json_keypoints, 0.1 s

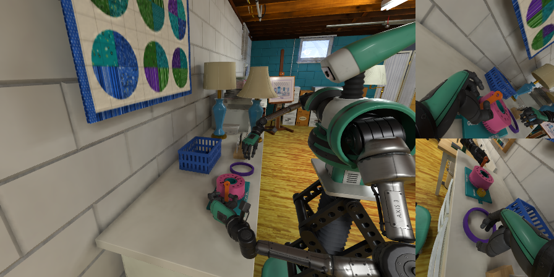R 361 -251 67, 3 8 -100, 49 87 9, 31, tips 15 24 124, 24 70 125, 6 70 125, -10 40 66, -22 39 59. L 422 191 101, 1 -100 -3, -100 -1 -2, 17, tips 17 -25 107, 17 -69 108, 6 -44 74, -10 -41 66, -22 -40 59. Base. Camera 303 800 548, 28 -90 -34, -96 -29 -1
{"right": {"points": [356.6, -260.1, 186.2, 348.0, -272.9, 64.5, 373.4, -228.3, 68.9], "thumb": [15.0, 23.5, 124.4], "index": [23.7, 69.7, 125.2], "middle": [6.4, 70.2, 124.9], "ring": [-10.2, 40.2, 66.2], "little": [-21.7, 39.4, 59.4]}, "left": {"points": [420.3, 311.4, 105.1, 403.5, 191.2, 101.1, 440.2, 191.7, 101.8], "thumb": [16.9, -24.7, 106.6], "index": [17.1, -69.2, 107.7], "middle": [6.2, -43.7, 74.2], "ring": [-10.1, -40.5, 66.2], "little": [-21.8, -39.6, 59.2]}, "base": [0.0, 0.0, 0.000]}

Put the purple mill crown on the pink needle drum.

{"right": {"points": [356.9, -259.0, 182.3, 348.5, -272.0, 60.5, 374.0, -227.3, 64.9], "thumb": [15.1, 23.3, 124.5], "index": [23.8, 69.4, 125.3], "middle": [6.3, 69.7, 125.0], "ring": [-9.8, 40.3, 66.3], "little": [-20.7, 39.3, 59.1]}, "left": {"points": [420.1, 311.6, 105.1, 403.3, 191.4, 101.1, 440.0, 191.9, 101.8], "thumb": [16.6, -25.0, 106.8], "index": [17.1, -69.3, 107.7], "middle": [6.2, -43.7, 73.6], "ring": [-10.1, -40.5, 65.8], "little": [-21.3, -39.6, 58.6]}}
